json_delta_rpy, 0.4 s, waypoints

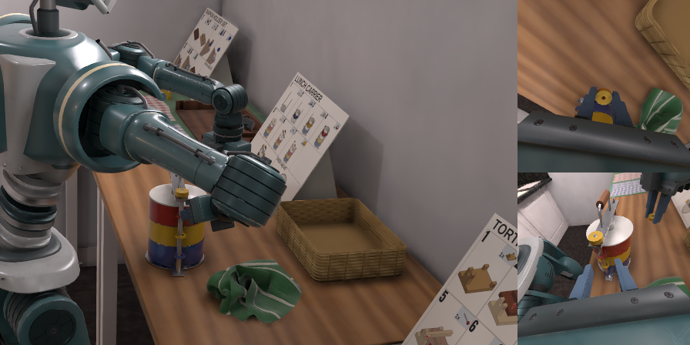R 274 -135 1014, 6 86 -50, 100 -6 2, 39. L 451 30 973, 0 0 -100, 17 -99 0, 27. Base. Camera -531 -1379 1668, 57 74 -35, 81 -58 8

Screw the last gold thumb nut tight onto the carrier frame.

{"right": {"position": {"x": 0.0, "y": -0.1, "z": 0.3}}, "left": {"position": {"x": -71.6, "y": 27.8, "z": 82.0}, "rotation": {"roll": 0.2, "pitch": 0.0, "yaw": 41.4}, "grip": 0.12}}
